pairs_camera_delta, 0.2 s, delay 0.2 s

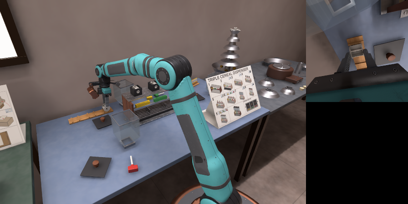R -313 8 1198, -6 89 45, 51 42 -75, 39. Base. Camera 668, -1 -86 -50

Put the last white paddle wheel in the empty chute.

position x=+13 y=-72 z=-39 rotation rx=-0.2 ry=+4.8 rz=+4.0 grip=-10 | base forward=+0 left=+0 turn_left=+0.0
